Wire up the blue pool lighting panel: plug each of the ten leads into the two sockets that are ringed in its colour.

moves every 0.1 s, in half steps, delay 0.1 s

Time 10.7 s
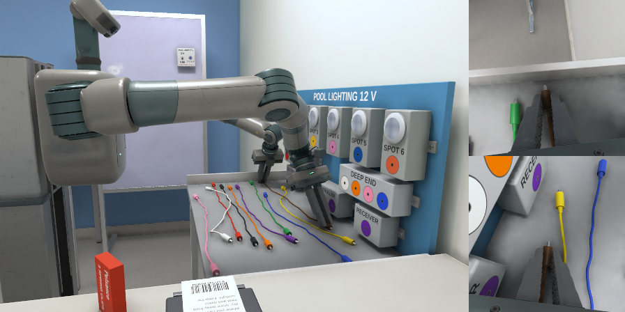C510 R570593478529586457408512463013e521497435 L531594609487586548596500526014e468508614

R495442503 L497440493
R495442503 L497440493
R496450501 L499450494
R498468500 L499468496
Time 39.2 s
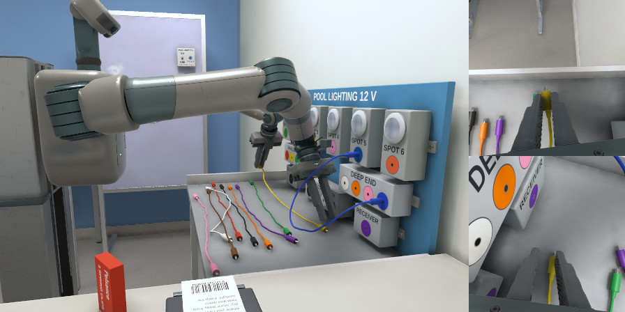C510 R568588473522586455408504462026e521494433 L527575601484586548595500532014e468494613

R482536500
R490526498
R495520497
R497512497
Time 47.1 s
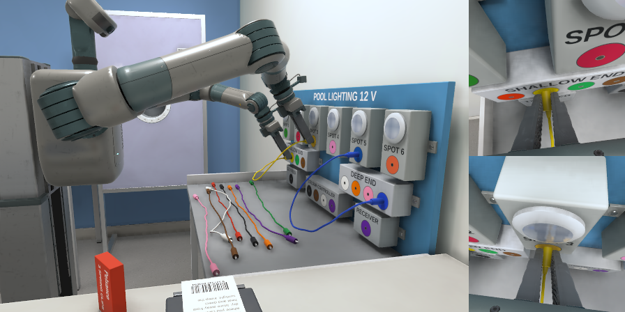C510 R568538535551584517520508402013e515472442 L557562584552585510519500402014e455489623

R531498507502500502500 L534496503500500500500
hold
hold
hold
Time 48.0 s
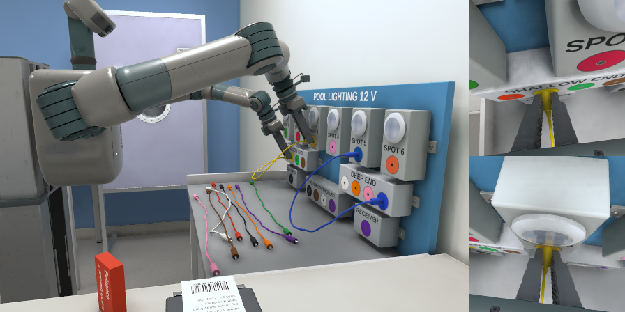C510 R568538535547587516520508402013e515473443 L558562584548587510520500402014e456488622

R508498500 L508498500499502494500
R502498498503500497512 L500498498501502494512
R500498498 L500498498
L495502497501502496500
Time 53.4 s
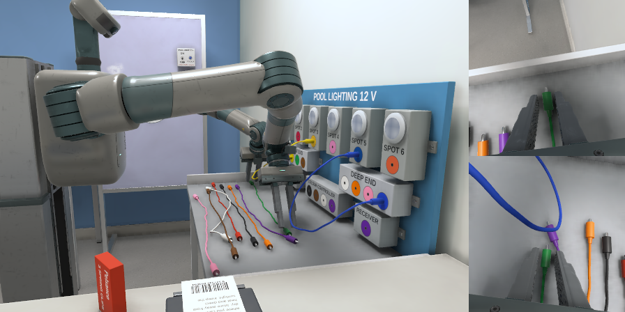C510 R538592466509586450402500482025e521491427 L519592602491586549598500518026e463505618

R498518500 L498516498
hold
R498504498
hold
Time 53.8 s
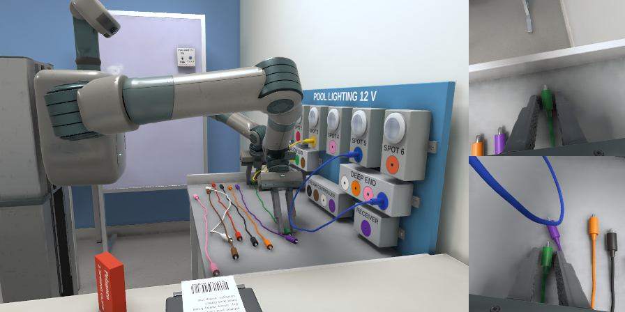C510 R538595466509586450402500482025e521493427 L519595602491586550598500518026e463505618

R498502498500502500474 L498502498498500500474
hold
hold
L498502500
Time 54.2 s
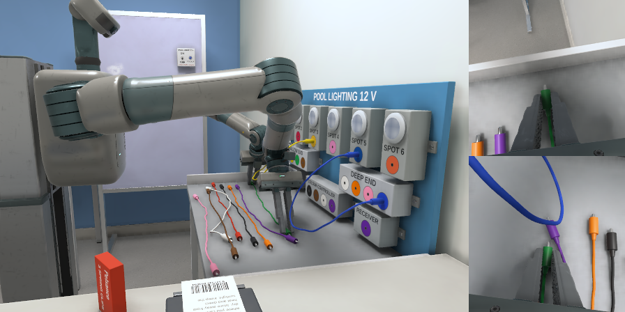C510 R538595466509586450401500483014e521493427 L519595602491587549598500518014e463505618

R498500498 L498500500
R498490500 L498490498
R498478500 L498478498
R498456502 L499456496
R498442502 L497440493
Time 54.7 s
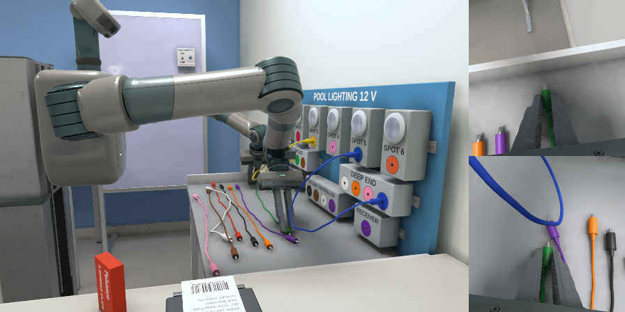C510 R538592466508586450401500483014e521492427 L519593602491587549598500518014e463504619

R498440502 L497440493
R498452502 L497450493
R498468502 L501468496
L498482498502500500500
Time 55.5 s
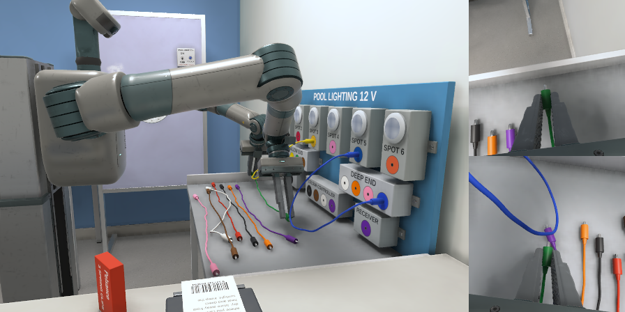C510 R538584467508586450401500483014e520486426 L519584601491586550598500518014e462500619

hold
R495496497 L484496497
R489494495 L469492493
R477492495 L437488486
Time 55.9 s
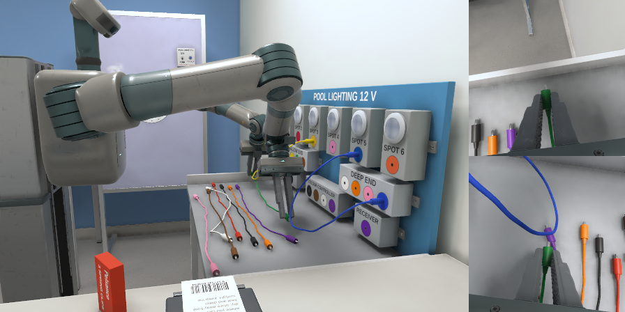C510 R537584467508586450401500483014e520486425 L518584601491586550598500518014e461499620

R465488492e497486495 L410482480
R457484491500498500500 L385478475
R453478490 L375476475500502502500e451488538
R457464493502492500500 L382476476500508502500e451486536
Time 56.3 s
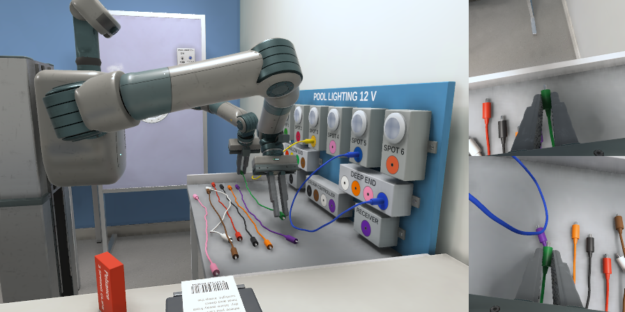C510 R531581466509586450402500482014e520483424 L502581597492586550599499517014e454498625

R466444497504484499500 L404476481500516502500e459484528
R479422510505474497500 L439470487500526502500
R491406525505464497500 L473462492500534502500
R501402549507456495500 L505446497500542502500
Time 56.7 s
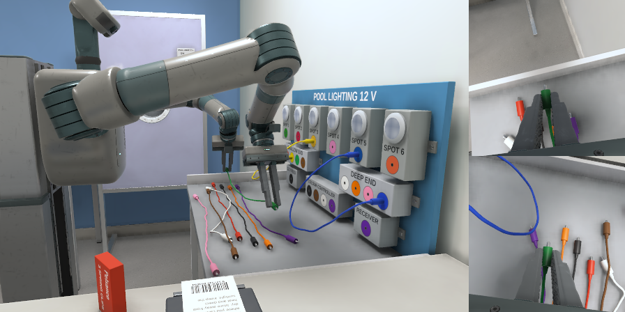C510 R527571467516587454404502470014e518475422 L491577595498587550600500505014e447495630

R507408569507452495500 L527428500500546500500
R512420593507450495500 L544416504500548500500
R515430608507450495500 L554412504500548500500
R520436617508450493500 L558420505502548500500
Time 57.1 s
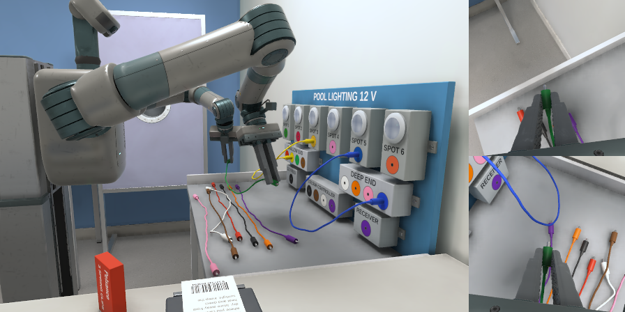C510 R529558480529588463416505446014e515466426 L496565596510587548598500479014e443489632

R521438621508450493500e483472558 L560430505502550498500
R520438623510448494500e482474553 L560438505502550498500e474472509
R520438623510448494500 L560444505500550498500
R518438623510448494500 L560448505500550498500
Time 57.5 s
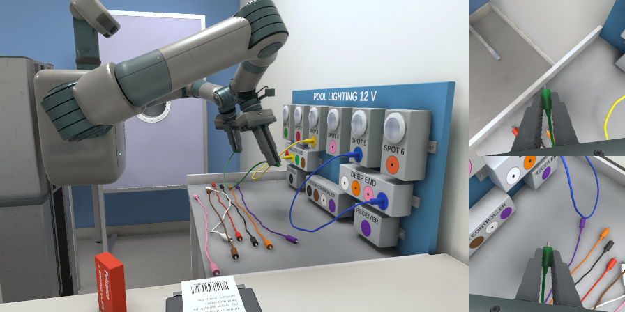C510 R533548500540589477434510425014e512462435 L506555597523587544589500454014e439484633

R518440623510450494500 L560452505500550500500
R520444623510450494500 L562454505500550500500
R520450625510450494500 L562454505500548500500
R522466626508448493500 L563454503500548498500
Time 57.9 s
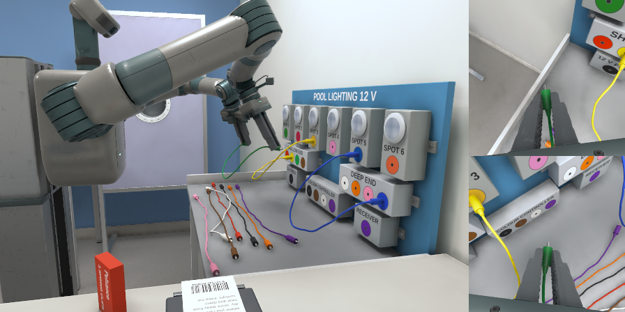C510 R536539520547588493457515411014e510460442 L516548598534587536573500431014e435483635

R519486627510448494500 L563452503500550498500
R520510625510448494500e505538550 L562452505500550498500
R520532623510450494500e507548551 L562452505500550498500
R521548621510450494500 L560454505500550498500
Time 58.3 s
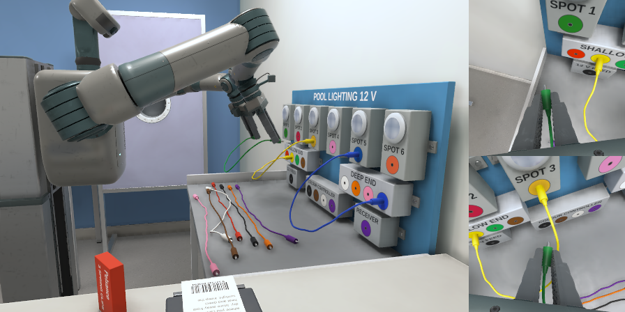C510 R539539541548587510484520403014e510465450 L526541599542587526552500414014e432482636

R519558619510450494500 L559458503500548498500
R521570609510454494500 L556464504500544498500e502498498
R526578598510458494500 L551474503500540498500e505496497
R528582578507470495500 L542492503500530498500e509500496
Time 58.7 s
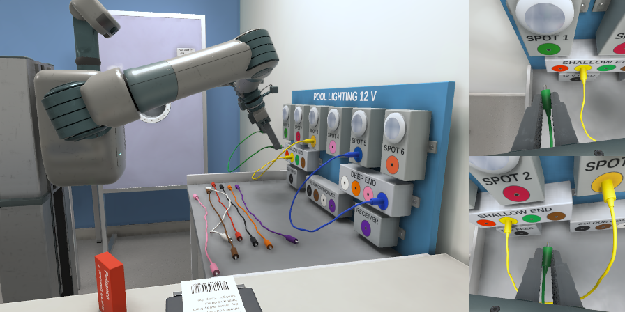C510 R543550559546585526510524403014e512476458 L536535600548587514529500404014e431481636

R530578558505480497500 L532508503500520500500e513510497
R525562536 L524516501
R519544518 L516518500
R510522508
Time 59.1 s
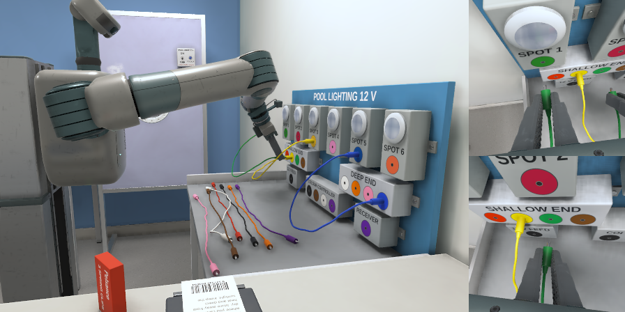C510 R547561567545584531518525405014e513485462 L540537601549587510520500402014e433483635

R502510500
R500502498500498500500
R498500498
hold
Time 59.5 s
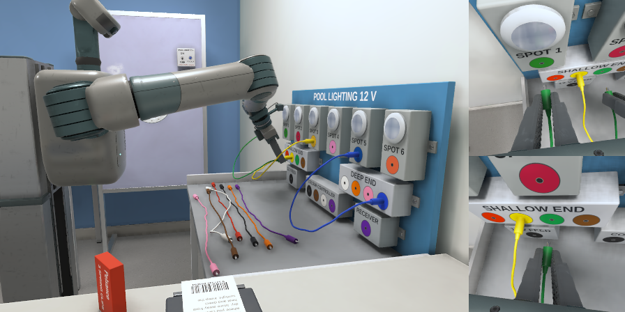C510 R548562567545584532519526405014e513486463 L541538601549587510520500402014e433483635

hold
R510498500 L510498500
R524498501 L524498503
R540498505 L541498507
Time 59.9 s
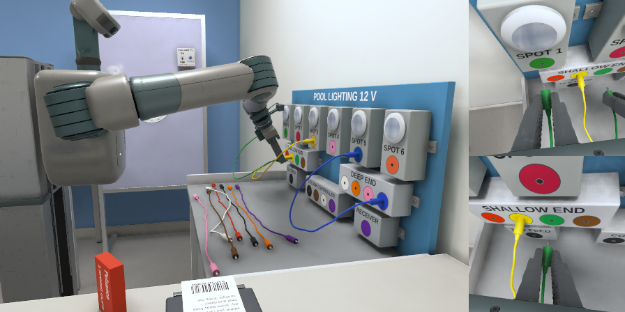C510 R549562568544584532519525405014e513487463 L542538601549587510520500402014e434483635

R552498507 L551498509500500498500
R550498507502500498500 L550498507
R541498507503502497500 L542498505501500496500
R534498505501502494500 L534498505503500495500
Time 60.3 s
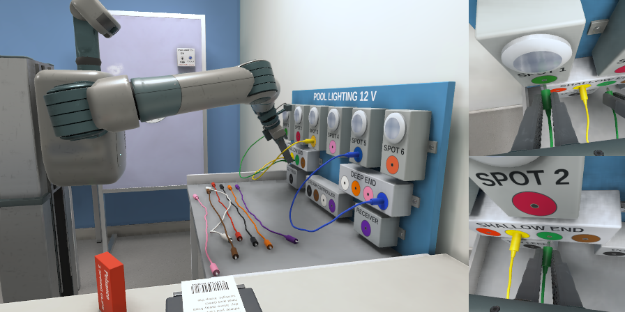C510 R557562569544584532519526405014e512490465 L550539603549587510520499402014e440483632

R530496504502502492500 L530496504504500493500
R534498505503504488500 L538498506503500488500
R540500507503504486500 L541500507503500484500
R538500506 L540500507503500488500
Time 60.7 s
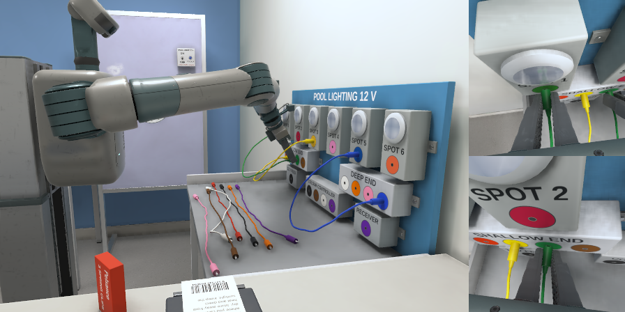C510 R560562570548582531519525405014e512491467 L553538604551585510520500402014e441484631

R536498506503500495500 L536500506502500492500
R534498505502498498500 L536498506501500496500
R534498505504498501500 L536498506500500498500
L534498505501500496500
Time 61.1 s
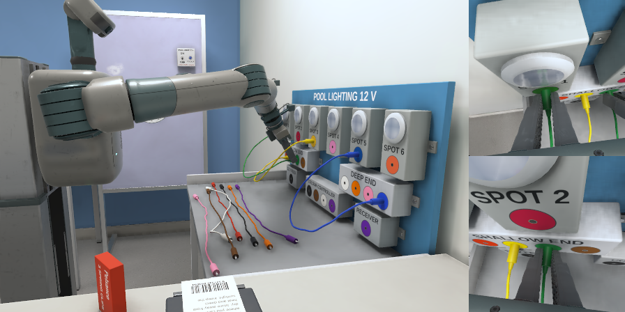C510 R560562570546583531519525405014e511492468 L553538604549587510520500402014e444484630

R533498507505500497500
hold
hold
hold
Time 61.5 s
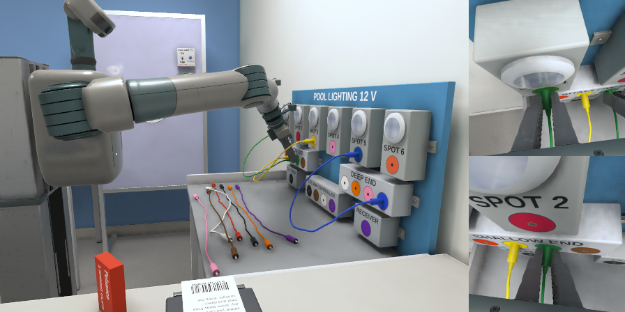C510 R560562570544584531519525405014e511493468 L553538604549587510520500402014e444484630

hold
R526498504 L528498504502500492500
R518498502503502495500 L518498502501500494500
R508498500 L510498500e489494506
R502498498503500497512 L502498498501500496512
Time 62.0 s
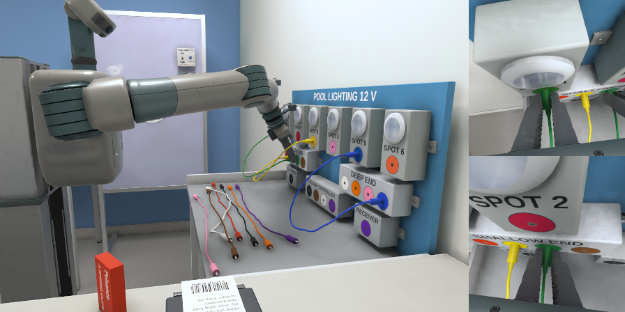C510 R560562570544584531519525405014e512492468 L553538604548587510520500402014e444484630

R500498498 L500498498
hold
hold
R497500495
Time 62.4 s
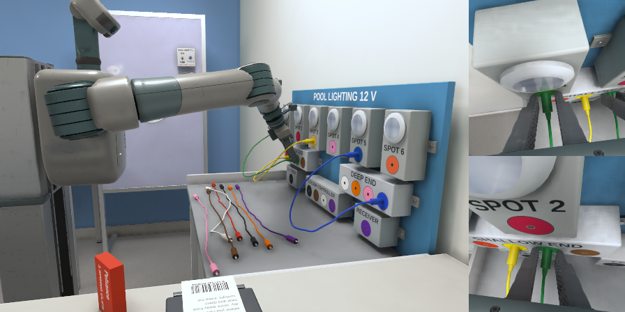C510 R561562570545583532519526405026e512491466 L554538604549586510520500402026e443483631

R491492494 L489488495
R484482490 L483480492
R470462477500504500500 L468468489500498500500
R459448462500508502496 L452460485500494500496
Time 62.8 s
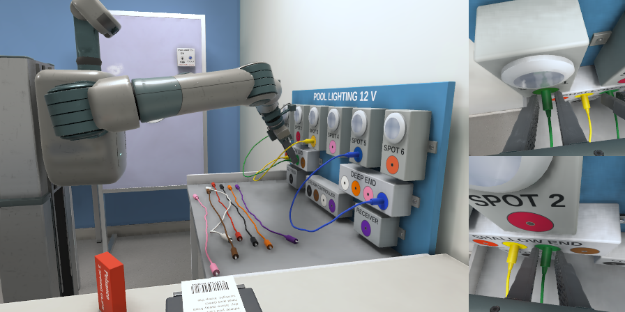C510 R560561569546583532519526405026e512489465 L552537603550586510520500402026e440482632

R452434438497516503500 L440462483500484500500
R451428416495522503500 L433468479500476500500
R453424396495530505500 L433484477500468500500
R460422383493538505500 L433494477500462500500
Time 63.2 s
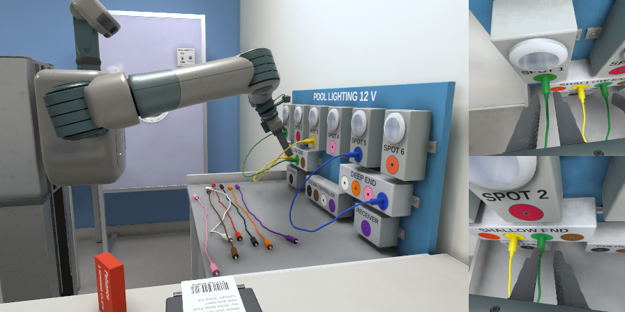C510 R553551560547584527511525404022e513478456 L543532601549586514528500404022e436479633

R464422375493542505500 L436504476500460502500
R464426373493544505500e485424446 L438508476500458502500e508482492
R463438371492544507500 L436512476500458500500
R463456367492544507500 L434516475500456500500
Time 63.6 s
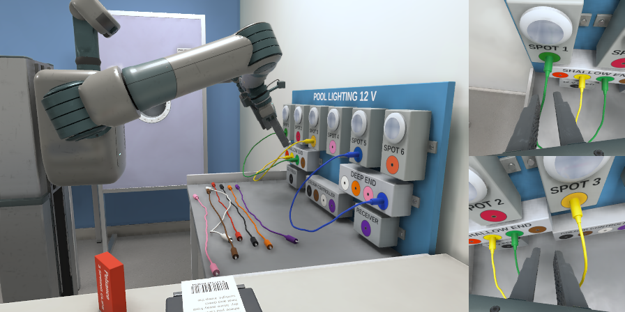C510 R547540541550585514489522403022e511465446 L533533597545586525549500413022e436477632

R462484363492544507500 L432522475500456500500
R463510361492546507500 L434526473500456502500
R461530358490546506500 L432530473500456502500
R462540357490546506500 L432534473500456502500
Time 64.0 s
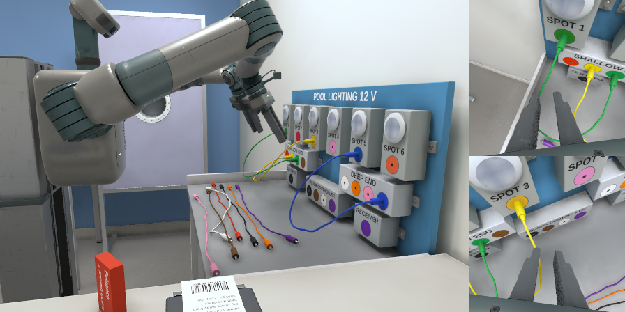C510 R541537520549587499466518408022e511460436 L523536594538586534568499427022e439476631

R462544357490546506500e505498442 L430540474500456500500e528498484
R460546356492544507500 L428544472500458500500
R460546356493544505500 L428550474500458500500
R460546356493544505500 L430558472500456502500
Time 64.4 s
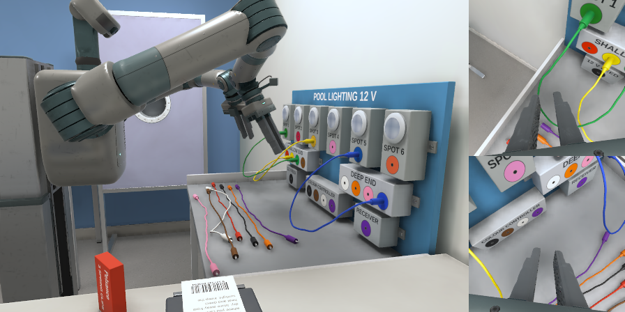C510 R536544498544588484444514418022e512460426 L512543590529586542583499445022e443476628

R461548358492546507500 L430568472500456502500
R461548360492546507500 L430578472500456502500
R461548360492544507500e503520431 L430588474500456500500
R460548362490544506500e503522431 L432596475500456500500
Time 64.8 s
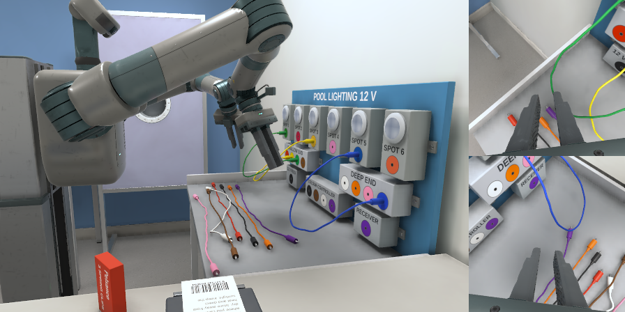C510 R530552476536589471425509434022e513463414 L501554586517586547594500466022e449481626

R463554369493544505500e502528433 L434600475500458500500
R467566380493544505500e507540442 L440600477500458500500
R472584402493544505500 L451592481500458500500
R477602425492542507500 L464584486500458500500
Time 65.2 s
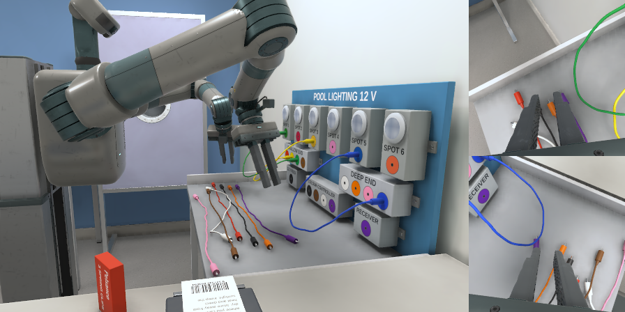C510 R525561456526588460412505454022e513468404 L492570582506586550599499489022e456490623

R484612451493540505500 L479574491500460502500e531548482
R490610471493536505500 L497566497498464502500e524542485
R493590484495528503500 L514556501498472500500e522532484
R496566491498520502500 L528546504498480500500e520532484
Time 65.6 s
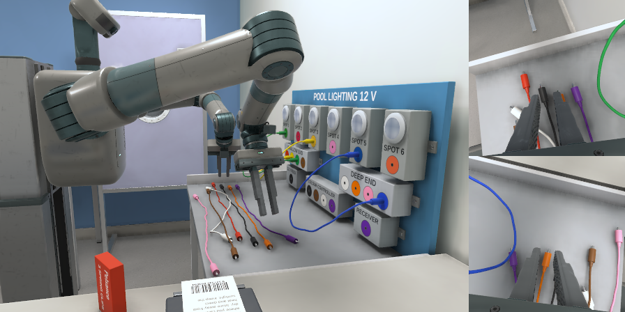C510 R523579448513587452403501474022e518480406 L489582581494586550599500511022e461497620

R495538495 L534532505e518520485
L530520504e513518488
L522508503e508508493
hold
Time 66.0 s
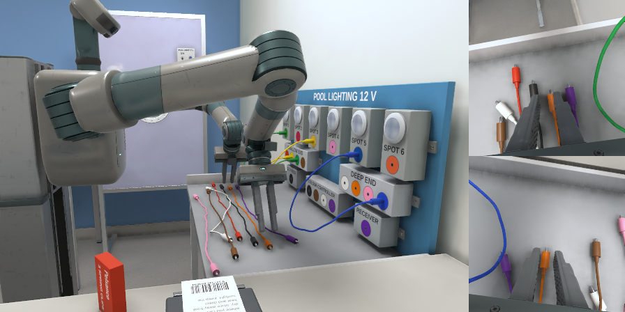C510 R522585447510587451402500480022e519484407 L494588582491587549598501518022e463500618

L504500501
hold
hold
hold
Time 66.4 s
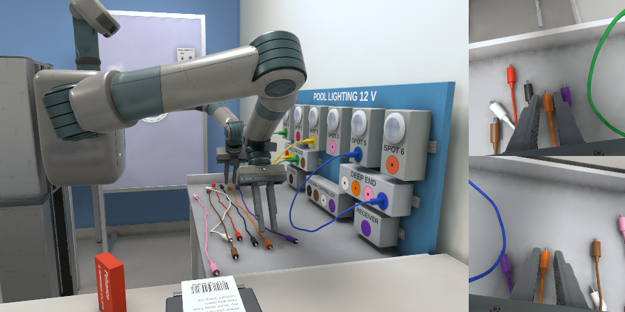C510 R522585447510587451402500480022e519484407 L495589582491587549598500517022e463500618

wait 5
R500508500 L498502500500498500500
R498518500 L498508500500496500500
R498532500 L498516498500494500500
R498540500 L498524498
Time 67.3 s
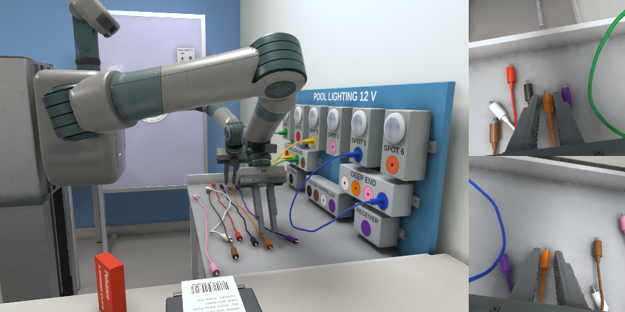C510 R522588447510587451402500480022e519486407 L495590582490587549598500519022e463501618

R498542500 L498526498502496500500
R498536500 L497526497
R498526500 L497520497
R498518500 L497516497
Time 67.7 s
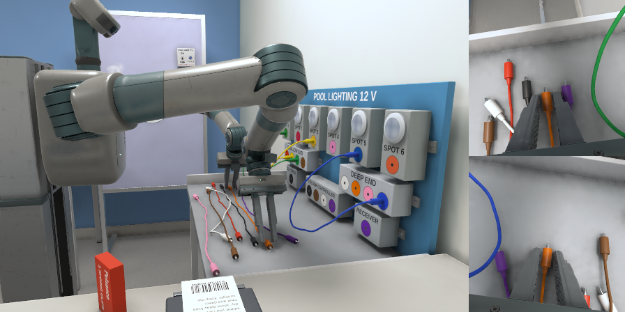C510 R522594447510587451402500480022e520490408 L495594582489586549598500521022e464504617

hold
R498504500
hold
R498502500500500500478 L500502500498500500478
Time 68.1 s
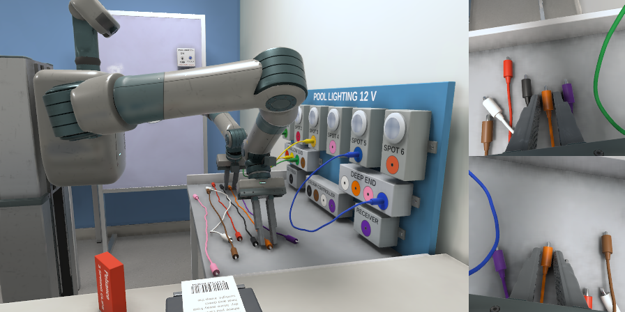C510 R522595447510587451402500480022e520491409 L495595582489586550598500521022e464504617

hold
hold
L498502500
R500500500
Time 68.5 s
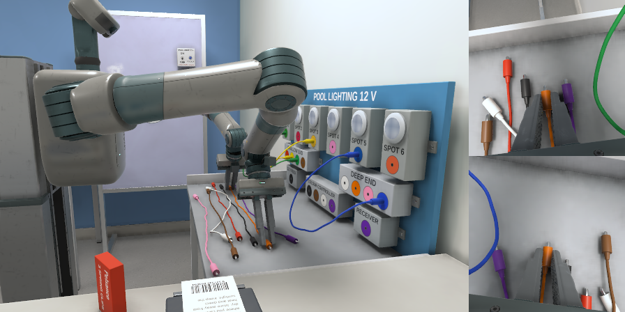C510 R522595447510586451402500480014e520491409 L495595582490586549598500521014e464504617

R500490500 L498492500
R500478502 L498478498
R498458502 L499458496
R495442503e492458498 L499442494
R495440503 L497440493
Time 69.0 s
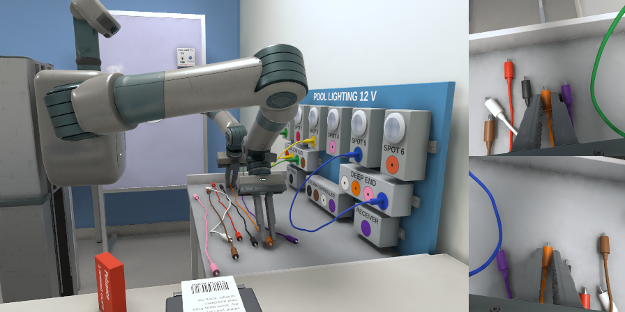C510 R522590448510587451402500480014e520488408 L495590581490587549598500521014e463502618

R497450503 L499450496
R500468502 L498468498
hold
hold
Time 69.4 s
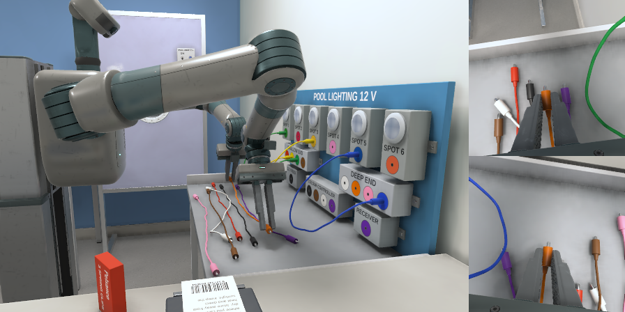C510 R522584448510587451402500480014e519483408 L495584581490587549598500521014e463498618

hold
hold
R498496500 L487494495
R498492500500498500500 L475488493500502498500
R498474498500492500500 L464480488499506496500
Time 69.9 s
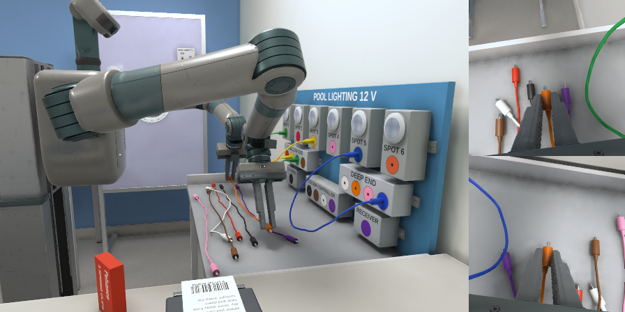C510 R522583448510587451402500480014e518483408 L494583580490587549598500520014e463498618

R500452498500486500500 L460470485497514495500
R503420497500476500500 L469460481493524492500e479472514
R507398495500468500500 L488452473492532490500
R516390491500460500500 L511444457491538486500
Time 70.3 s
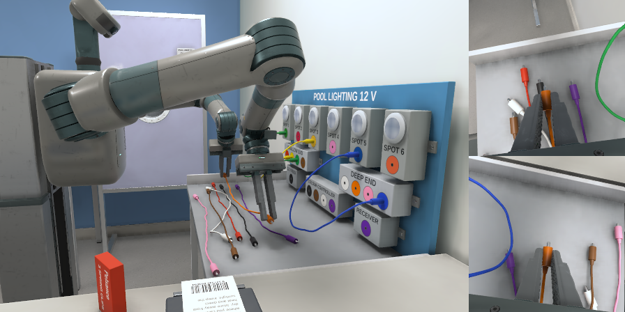C510 R523573448516587453405500469014e516476404 L489578578499588547599496510014e459494621

R525394487500456500500 L530438439491542484500
R537412481498454500500e468446450 L547432418489544483500
R545430479498454500500e470458448 L559428400489544483500
R552446477498454500500 L567428388489546483500
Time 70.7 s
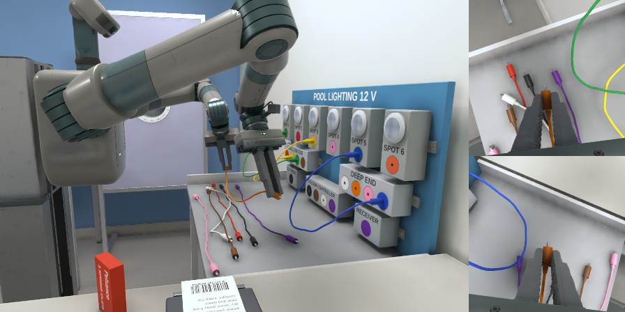C510 R528558446527587458415500447014e511466396 L495568567517590540598487487014e461487618

R556456477500454500500 L571428380489546483500
R556462477500452500500 L574432377487546483500e538462449
R556464477500452500500 L574434377487546483500e533464450
R557466475500452498500 L574434375487548483500
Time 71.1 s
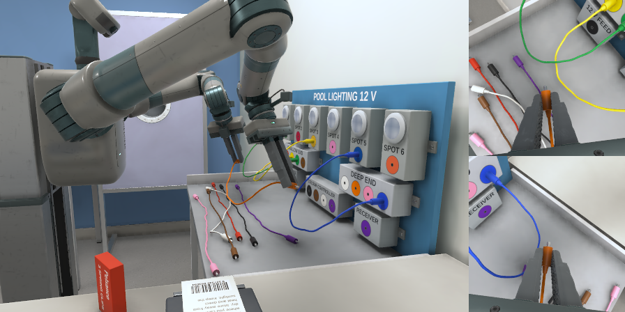C510 R537552442536587466432499427014e506464386 L507557548534590529591477464014e467481610

R558466478500452498500 L572438375488548481500
R558464476500452498500 L575444373488548481500
R558464476500452498500 L577452372488548481500
R560464476500452500500e465508433 L579466372488546481500e535506454
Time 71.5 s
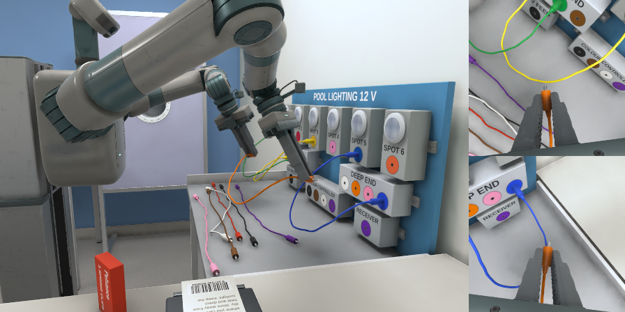C510 R547547439544587477453500412014e501465374 L520548528547587512576467444014e473478602

R560462476498452500500 L580474370488546481500e536514455
R562462477498452500500 L580484368486546481500e537522453
R562462477500452498500 L580488366485548482500
R562462477500452498500 L580490366487548483500
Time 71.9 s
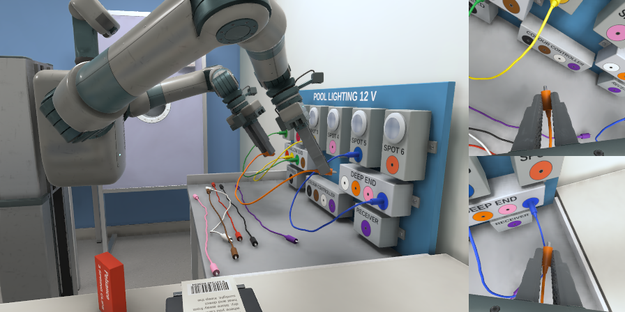C510 R557542435548587489478500402014e495467364 L533545507556582494556456429014e479480594

R560462476500452498500 L580490366488548481500
R560462476500452498500 L580492368488546481500
R558464478500454498500 L579496372488544481500
R551472481500460498500 L579510382487538485500e535546444
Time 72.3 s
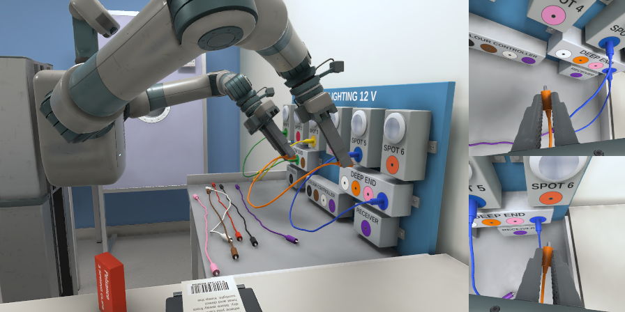C510 R567536431550587502504500400014e491470356 L546544485559576474532448421014e485486585

R544480485498468498500 L580526397490532488500e533550442
R533492491498478498500 L580552413492522490500
R521502498 L579570429
R514510501500494500500 L571578446
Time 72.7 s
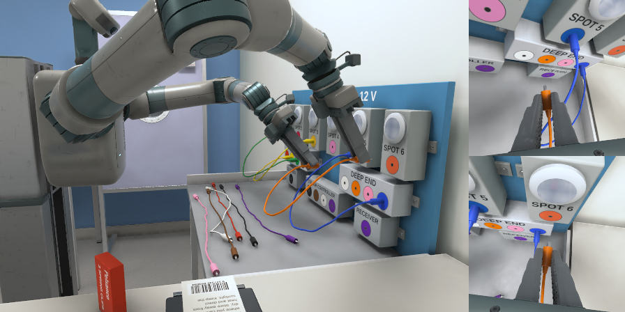C510 R573535429549587509519500402014e490473354 L559550470559572462517443420014e490494575

R512516503e510504508 L562574458
R509518504 L545558471
R507516504 L529540482
L514522491500500500500
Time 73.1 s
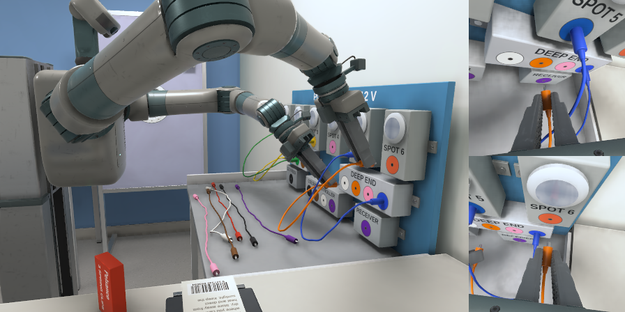C510 R576537429549587510520500402014e491473355 L568560464559571461517443420014e493501568

hold
hold
R498498502 L498500502
hold
